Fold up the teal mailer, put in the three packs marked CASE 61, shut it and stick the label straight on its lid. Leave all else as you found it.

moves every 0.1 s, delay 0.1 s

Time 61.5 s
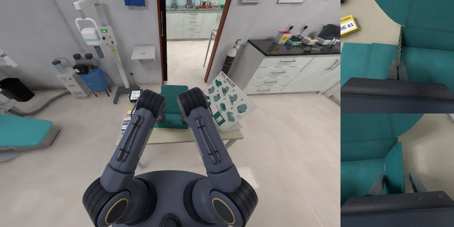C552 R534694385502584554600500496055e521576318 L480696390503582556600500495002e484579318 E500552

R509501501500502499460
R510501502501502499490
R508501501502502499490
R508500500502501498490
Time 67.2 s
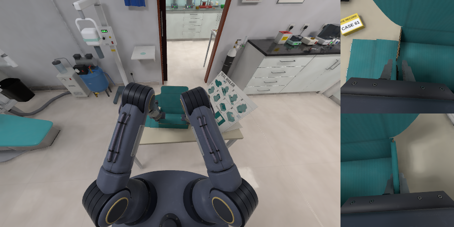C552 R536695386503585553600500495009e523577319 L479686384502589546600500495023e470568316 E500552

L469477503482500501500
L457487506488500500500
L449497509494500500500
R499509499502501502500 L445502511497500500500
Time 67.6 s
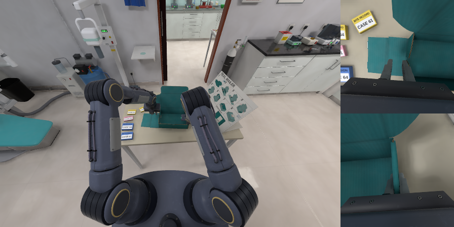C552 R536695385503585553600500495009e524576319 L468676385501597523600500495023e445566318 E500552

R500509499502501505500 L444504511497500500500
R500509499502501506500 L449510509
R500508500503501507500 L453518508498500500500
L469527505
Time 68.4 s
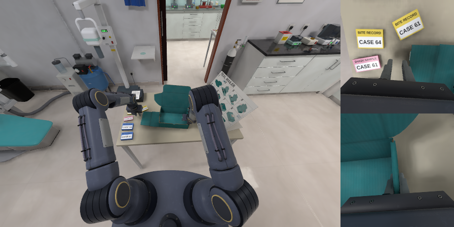C552 R537695385496585553600507495009e532575321 L435692391502599517600499495023e426582323 E500552

L516504489
R499509500503500499500 L518492493500500494500
R499509500502501496500 L517485497499500487500
R498509500502501495500 L520480498499500483500
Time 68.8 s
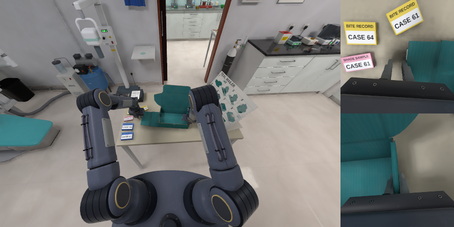C552 R537695385497585553600507495009e531575321 L438695388504598517600497495022e426582323 E500552

R498509500502500496500 L521478498499501483500
L522477498499501484500
L522477498499501487500
L522478498499501491500
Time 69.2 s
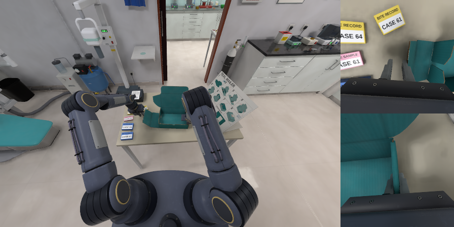C552 R537695385502585553600500495009e525576319 L446686388526595516596474495023e416582319 E500552

L522480499499500496500
L523482502500500501500
R500508500503501500500 L523483504500500505500
R499508500 L523485503501500508500
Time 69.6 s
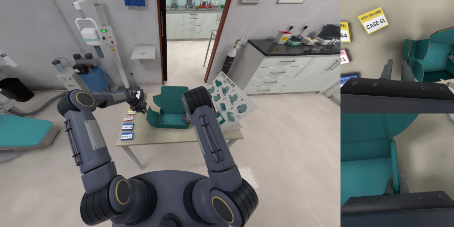C552 R537695385503585552600500495009e526576319 L455677388533593515594467495023e418578318 E500552

L523487501501500508500
L515492500501500505500
hold
hold
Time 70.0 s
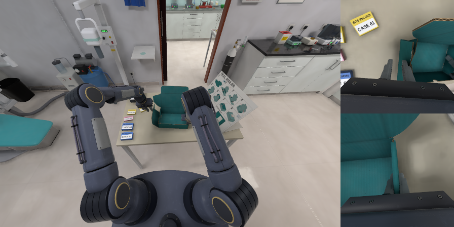C552 R537695385503585552600500495009e525576319 L463672389524596516597477495023e427572318 E500552

hold
L503497499500499507540
L507494499501499514540
L518493499502500516540
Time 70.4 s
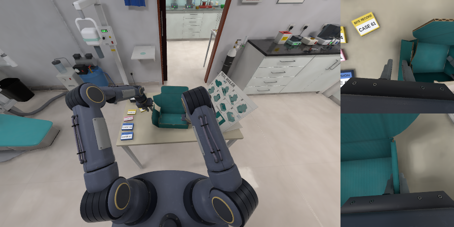C552 R537695385503585552600500495009e525576319 L463672389520597516598481495023e430571318 E500552

L526496498501500514540e540494503
L530501497501500509533
L530507496
L526515495503500501500
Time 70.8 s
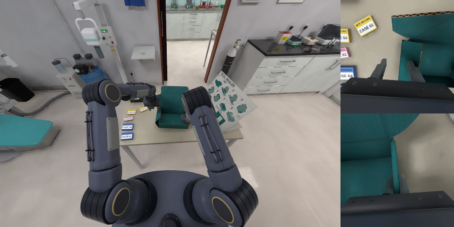C552 R536696385503585552600500495009e525576319 L472670388502598518600499495060e445568319 E500552

L521521495507500500500
L513526497511500500500
L508528498514500500500
L504528499515500500500
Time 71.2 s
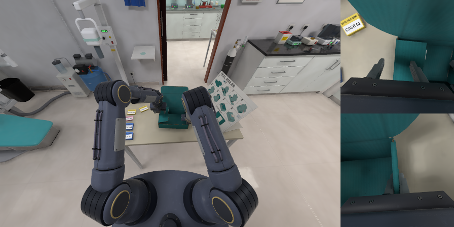C552 R536696385503585552600500495009e525576319 L482678387502596527600500495064e454568320 E500552

L502528500515501500500
L499530501515501500500
L498528501514500499500
L498515501508500500500
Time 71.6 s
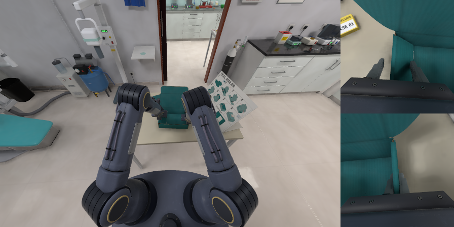C552 R536696385503585552600500495009e525576319 L483690387503588548600500495064e474572318 E500552

L499504501503500501500
hold
hold
hold
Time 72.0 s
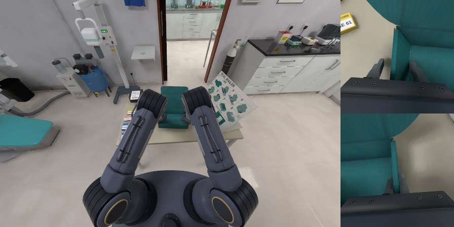C552 R536696385503585552600500495009e525576319 L482694388503584554600500495064e485577317 E500552

L498500500500500500460
L497500501500500500460
L496501501500500500460
L496500501
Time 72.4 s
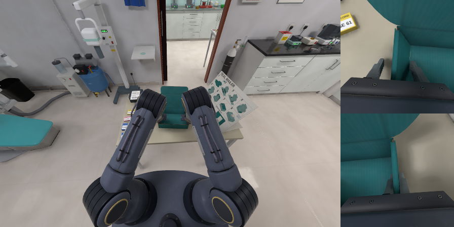C552 R536696385503585552600500495009e525576319 L482695388503584554600500495061e485577317 E500552

L496500501500500500460
L498500500500500500461
hold
hold
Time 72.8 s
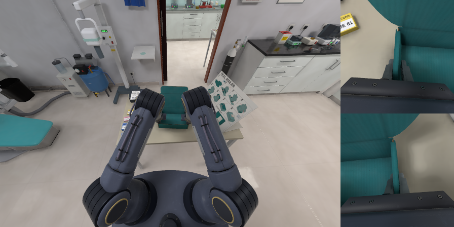C552 R536696385502585552600500495009e525576319 L480695388503584554600500495013e483578318 E500552

hold
hold
R500508500503501500505 L502503499500501500497
L502506499
R500509499 L502509499
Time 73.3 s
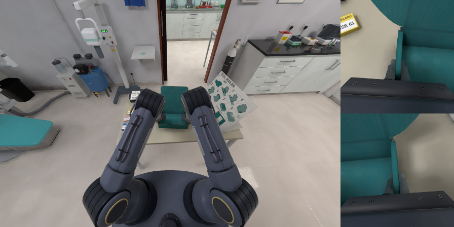C552 R536696385503585553600500495009e525577319 L480695389502584554600500495009e483578318 E500552

R500511499 L502512498
R500512499 L502515498500500500505
R500513499 L502516498
L502516498500501499500
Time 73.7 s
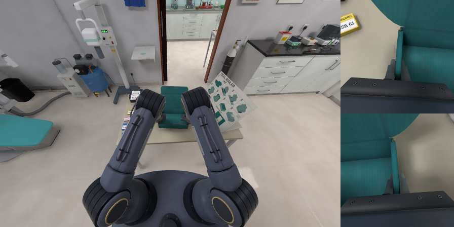C552 R536696386503585553600500495009e524577320 L480695390502584554600501496009e484579319 E500552

hold
hold
R500513499
R500513499502500500507 L502514499501501499507
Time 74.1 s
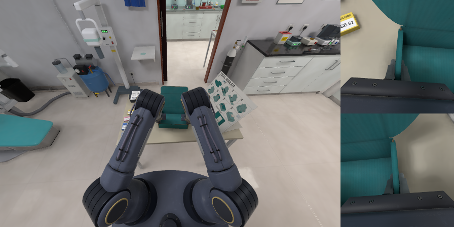C552 R536696386503585553600500495009e524577321 L480696390502584554600500496009e483579319 E500552

L502514498
R499512499 L502513498
R499513499 L502514497501500500500
R499515499 L502516497
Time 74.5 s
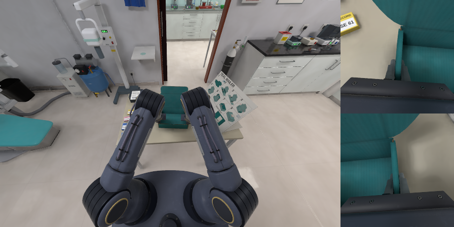C552 R536696386503585553600500495009e524577320 L480695389502584554600500496009e483579319 E500552

R499516499 L502516498
R499517499 L502517498
L502517498
R499517499
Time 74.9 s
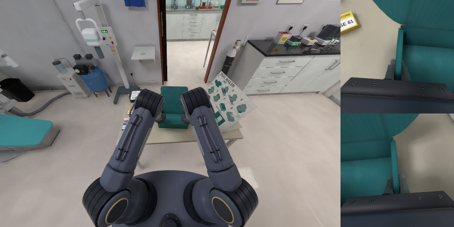C552 R536696387503585553600500495010e524578321 L480696390502585553600501496009e482579320 E500552

hold
hold
hold
R499517499502500500521 L502512498502500499490
L502507498
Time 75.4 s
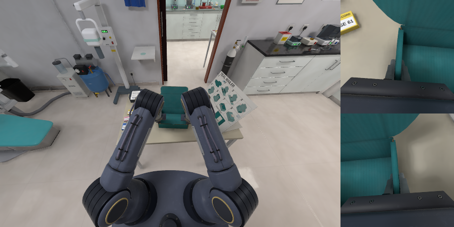C552 R536696387503585553600500495009e524578321 L480696390502585553600501496009e482579320 E500552

hold
R499512497 L502506498
R499491485
R497465472503500500500
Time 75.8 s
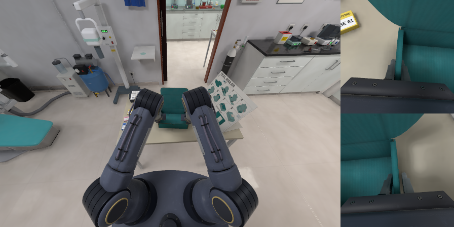C552 R536696386503586552600500495029e525577320 L480696389502585553600500496009e482578319 E500552

R493442476501500500500
R490433486497500500500
R489433496493500500500
R488432501491500500500
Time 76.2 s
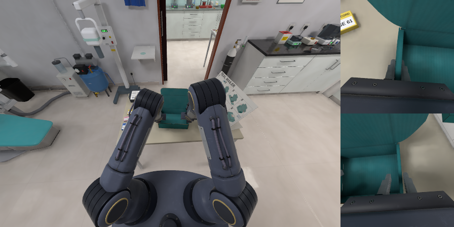C552 R534676376502587550600500495031e531558307 L480696388503585553600500495009e482578318 E500552

R488429504491500500500
R487430505491500501500
R484434510490500501500
R482439517488500500500
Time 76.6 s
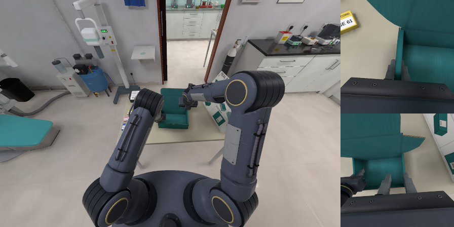C552 R528647378502592538600500495031e550546297 L480696388502585553600500495009e482578318 E500552

R481455524488500500500
R482471529490500501500
R483480532491500501500
R487490534493500500500
